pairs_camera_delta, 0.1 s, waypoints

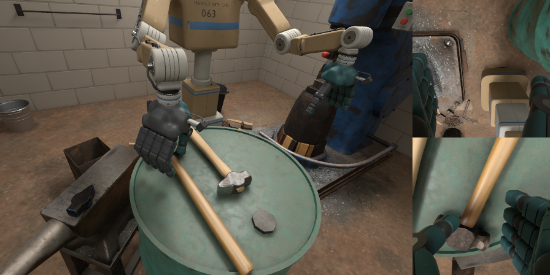R -107 53 613, -8 82 57, -55 44 -71, 70, tips 0 -49 180, 43 47 183, 14 47 183, -14 47 183, -43 47 183. L 510 -139 876, -9 81 58, -86 24 -45, 156, tips 0 97 180, 43 -93 183, 14 -93 183, -14 -93 183, -43 -93 183. Camera 647, 9 -81 -58

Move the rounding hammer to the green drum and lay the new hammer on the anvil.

R: position x=+1 y=-6 z=-4 rotation rx=+0.7 ry=+0.4 rz=-0.2 grip=+5 thumb thumb_x=+0 thumb_y=-3 thumb_z=+0 index index_x=+0 index_y=+1 index_z=+0 middle middle_x=+0 middle_y=+1 middle_z=+0 ring ring_x=+0 ring_y=+1 ring_z=+0 little little_x=+0 little_y=+1 little_z=+0 | L: position x=+1 y=-1 z=+0 rotation rx=-0.1 ry=+0.0 rz=+0.0
